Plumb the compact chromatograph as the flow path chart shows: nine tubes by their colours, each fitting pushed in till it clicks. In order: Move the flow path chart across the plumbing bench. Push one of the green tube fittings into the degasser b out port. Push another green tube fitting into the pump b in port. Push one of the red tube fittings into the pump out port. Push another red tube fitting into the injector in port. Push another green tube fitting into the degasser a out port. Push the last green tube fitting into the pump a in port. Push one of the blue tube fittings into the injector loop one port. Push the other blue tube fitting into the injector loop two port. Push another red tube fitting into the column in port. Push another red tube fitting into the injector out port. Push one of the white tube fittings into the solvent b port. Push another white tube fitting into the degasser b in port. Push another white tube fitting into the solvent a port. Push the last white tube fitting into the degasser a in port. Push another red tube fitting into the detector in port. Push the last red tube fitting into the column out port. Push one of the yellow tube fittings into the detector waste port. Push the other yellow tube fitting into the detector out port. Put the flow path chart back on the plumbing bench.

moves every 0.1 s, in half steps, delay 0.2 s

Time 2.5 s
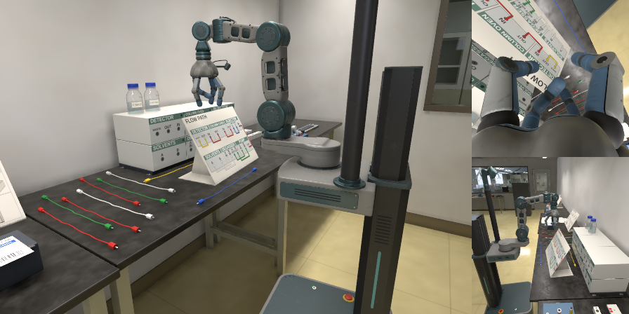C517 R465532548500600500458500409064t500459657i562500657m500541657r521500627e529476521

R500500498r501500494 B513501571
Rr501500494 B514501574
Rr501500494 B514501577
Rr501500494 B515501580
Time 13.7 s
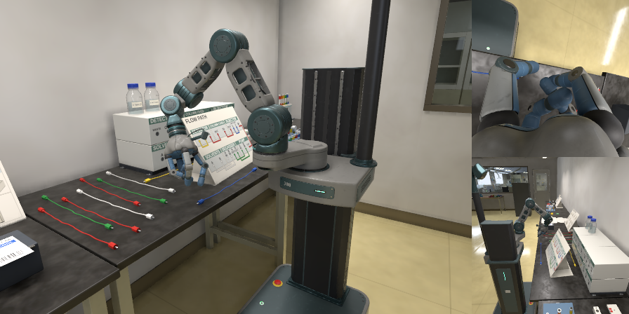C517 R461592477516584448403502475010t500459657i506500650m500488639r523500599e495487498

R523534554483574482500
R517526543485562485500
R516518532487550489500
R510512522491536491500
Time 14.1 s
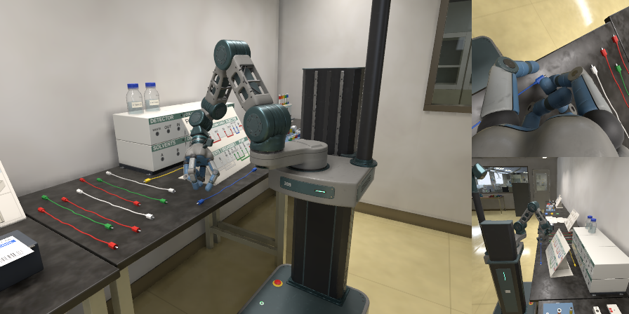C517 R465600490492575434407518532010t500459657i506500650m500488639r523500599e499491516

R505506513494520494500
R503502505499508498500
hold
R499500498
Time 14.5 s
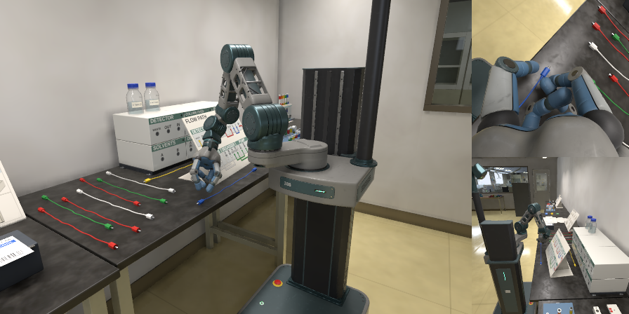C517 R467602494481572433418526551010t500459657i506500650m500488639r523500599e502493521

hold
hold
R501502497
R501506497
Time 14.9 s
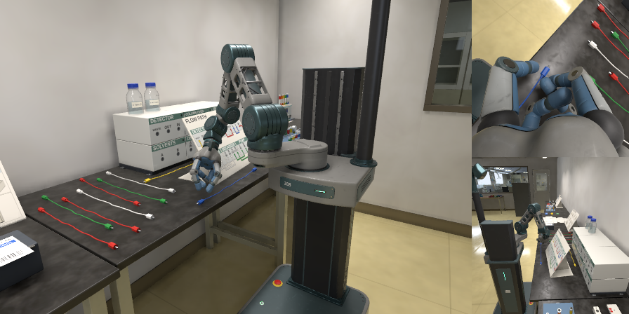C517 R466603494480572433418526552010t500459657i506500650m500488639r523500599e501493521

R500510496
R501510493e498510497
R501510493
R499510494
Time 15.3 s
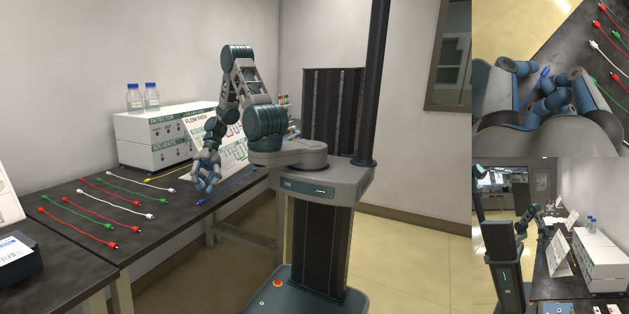C517 R466604493481572433418526551010t500459657i506500650m500488639r523500599e501494521

R497510495500498500500
R499510494
R501510493
R500510496
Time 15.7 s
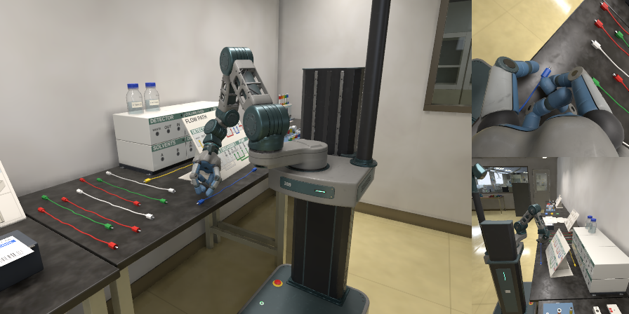C517 R466606492481572433418526551010t500459657i506500650m500488639r523500599e500496521

R498510497
R498510497
R501510497
R501512497
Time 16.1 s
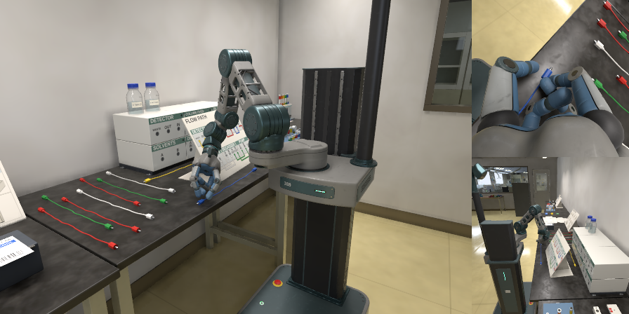C517 R466608491481572433418526550010t500459657i506500650m500488639r523500599e499497522

R499512498
R499510498
R500510500
R500510500
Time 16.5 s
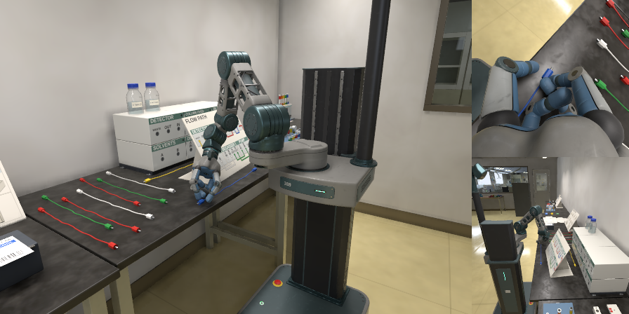C517 R466611490481572433418526550010t500459657i506500650m500488639r523500599e498499523

R500510500
R500508500
R500500500i485500489
hold
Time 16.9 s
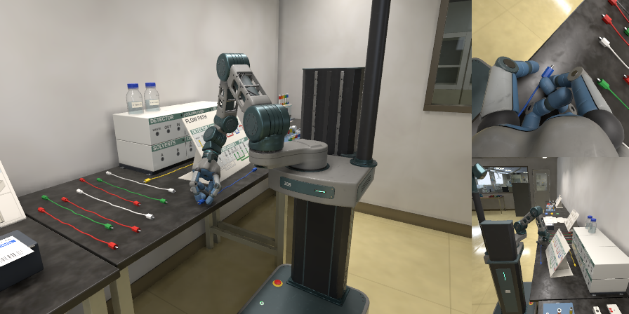C517 R466612490481571433417526550009t500459657i505500649m500487638r523500599e497500524

hold
hold
hold
hold
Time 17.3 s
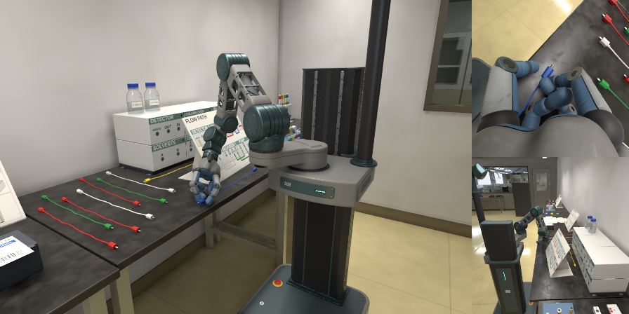C517 R466612490481572433418526551009t500459657i505500649m500487638r523500599e497500524

Rt500509500
Rt500515501
Rt500515501
Rt500514501
Rt500515500
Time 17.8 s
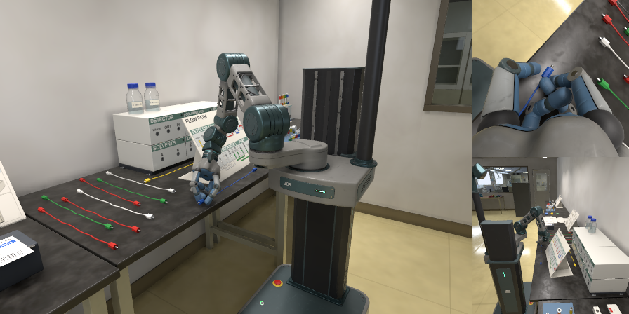C517 R466612490482571433418526550002t500467659i505500649m500487638r523500599e497500524

Rt500518497
R495508503t500524492
Rt500530485
hold
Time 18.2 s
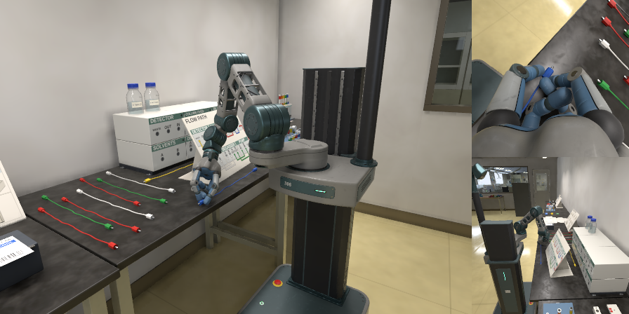C517 R467611490482571432418527550000t500473662i505500649m500487638r523500599e497499524

hold
Rt500528485
Rt500529485
Rt500530484
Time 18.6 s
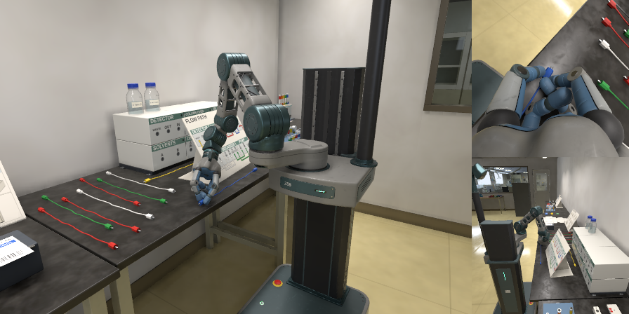C517 R467611490483571431418528550000t500474661i505500649m500487638r523500599e497500524

R494498501
R490478499504502503500
R480462481503506501500
R462456461503512501500
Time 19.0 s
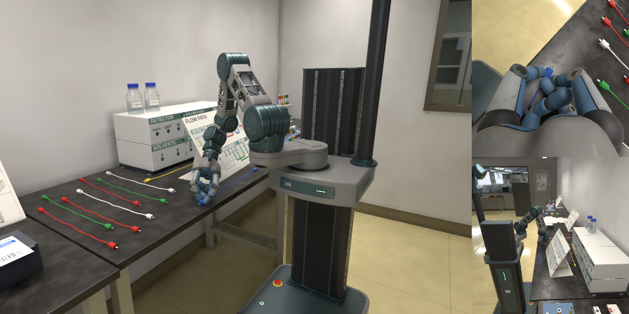C517 R466611490482571432418527550000t500474661i505500650m500487638r523500599e498498522

R445472443503516501500
R439494436501518502500
R444514442502518503500
R459530459502514503500
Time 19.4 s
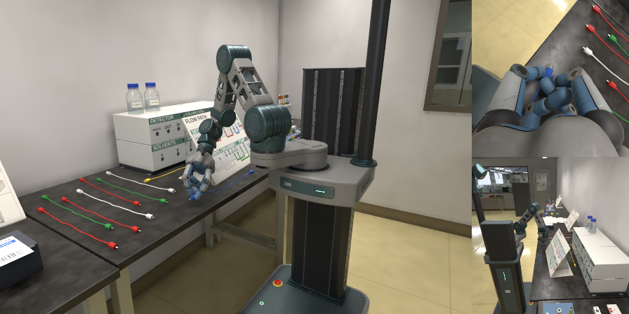C517 R457604481476573436423526558000t500474661i505500650m500487638r523500599e496493511

R475536475501510502500
R490536490
R498526497
hold
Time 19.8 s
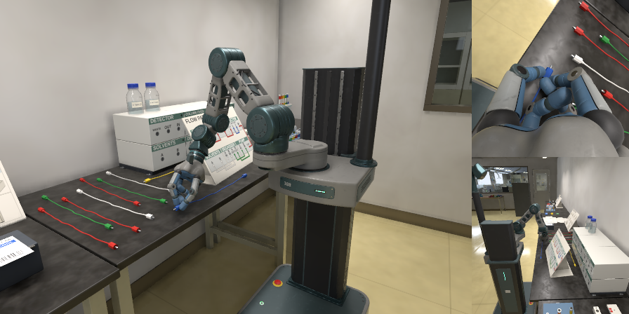C517 R450609474470573438427525564000t500474661i505500650m500487638r523500599e492497509

Rt500510495
Rt500514491
R500508500t500517490
Rt500522488
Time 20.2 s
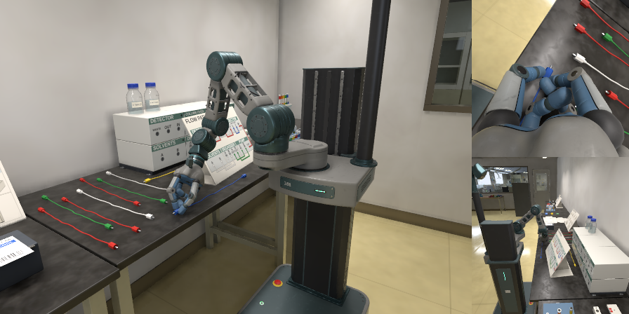C517 R450611473469572438428525565000t500474660i505500650m500487638r523500599e490499511

Rt500493497
Rt500490496
Rt500489496
Rt500481500
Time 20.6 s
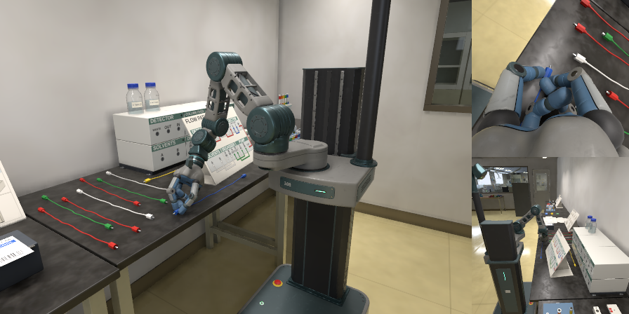C517 R449612473469572438428525565000t500471656i505500650m500487638r523500599e490499510

Rt500489503
Rt500497503
Rt500504502
Rt500504501
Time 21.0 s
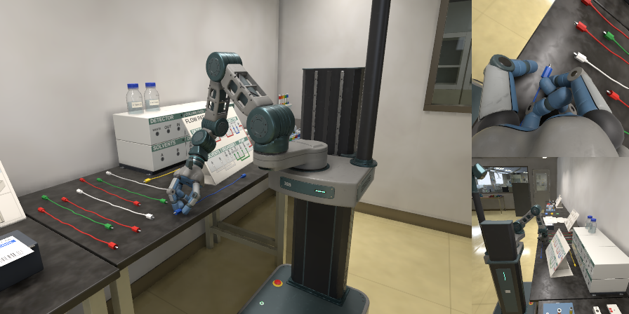C517 R450612473469573439428524565015t500454656i505500650m500487638r523500599e490499510

hold
Rt500501500
Rt500501500
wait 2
R501482502t500501500i524500506m500543519r471500544
R502460503i535500508m500551519r437500559
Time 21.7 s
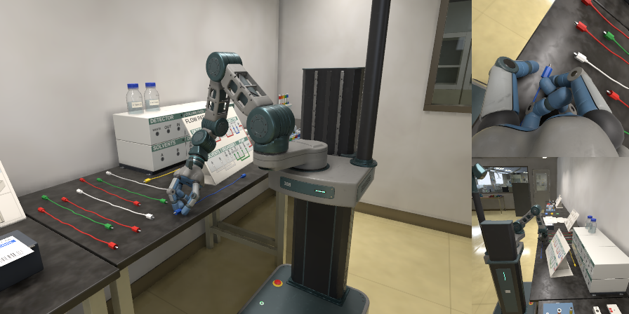C517 R450612473469573439428524565009t500459658i505500650m500487638r523500599e490499510

R509438511t500501500
R513426520m500526506
R520416528m500511502
R524412535
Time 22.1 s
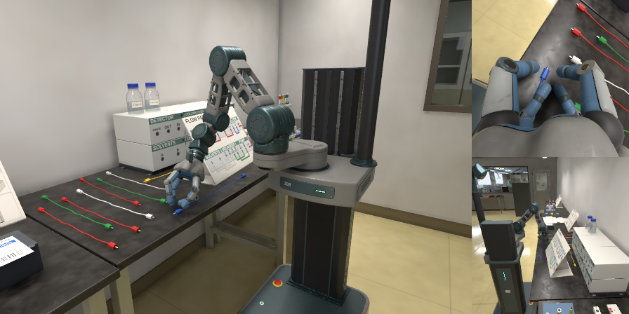C517 R451602475469573439428524565054t500460658i536500657m500533657r471500655e497491506

R528412537m500502500
R527412540
R526412538
R526414538
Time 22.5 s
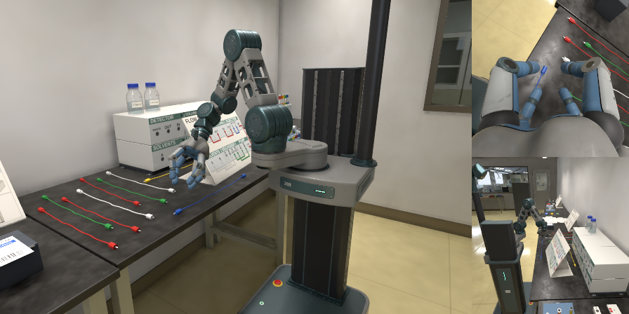C517 R456584482469573439428524565061t500460658i539500657m500540658r461500657e510481499

R526416538
R525422536
R521436529
R514454522
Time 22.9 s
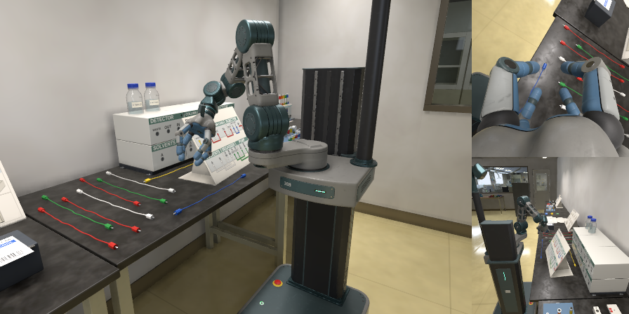C517 R461566490469573440428524566061t500460658i539500657m500540658r461500657e517477494

R507474512
hold
hold
hold
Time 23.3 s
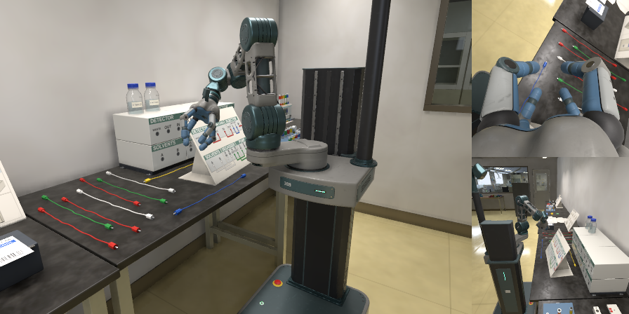C517 R464558494469573439428524565061t500460658i539500657m500540658r461500657e517476494

R500500500
R499498503500502500500
R496494514502512499500
R490484535504528495500
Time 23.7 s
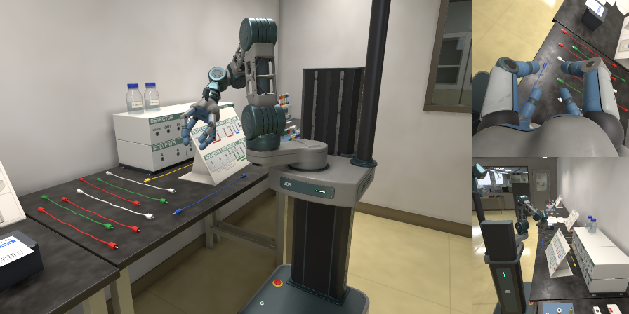C517 R464558494469573439428524565061t500460658i539500657m500540658r461500657e517476494

R487472558507546492500
R486456581509564491500
R489440595508578493500
R496428603507588496500
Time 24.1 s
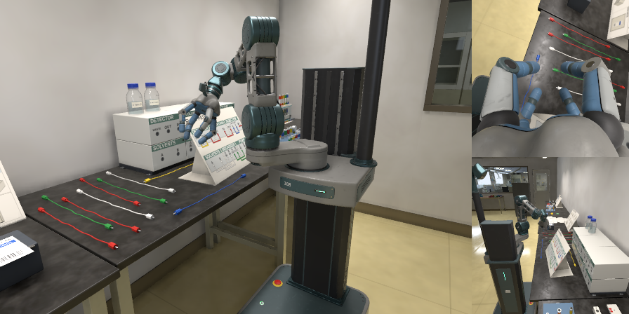C517 R461552506456577454453524585061t500460658i539500657m500540658r461500657e520476489

R503418604503592501500e507502439
R512410596501592506500e503504439
R521410582501584511500
R521416566501572513500
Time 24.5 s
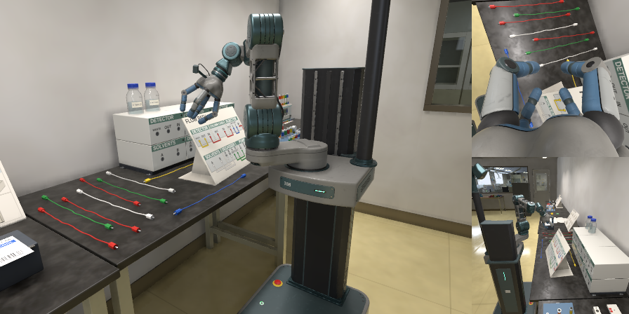C517 R460535528438578492515522596061t500460658i539500657m500540658r461500657e521476477

R518430549501558513500
R513450532500540512500
R509472516499522507500
hold
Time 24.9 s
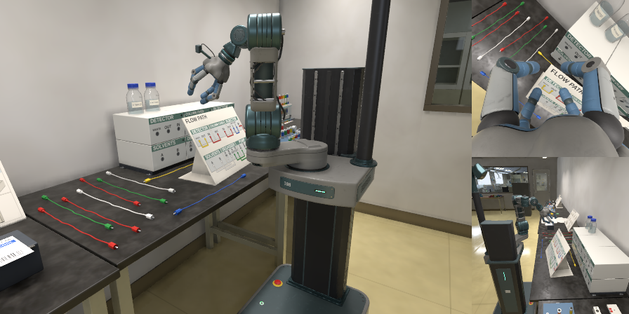C517 R464520540434573519552525582061t500460658i539500657m500540658r461500657e519478468

hold
hold
hold
R500500504502498499500
R500502509507496496500
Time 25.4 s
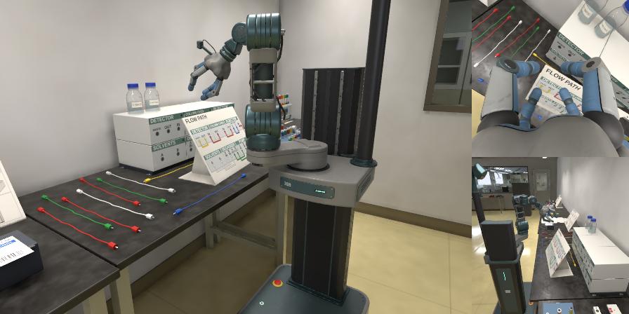C517 R464519541434572521554526580061t500460658i539500657m500540658r461500657e519478467

R501504518510492492500
R501508527514486488500
R503510537518480483500
R504510544521474479500
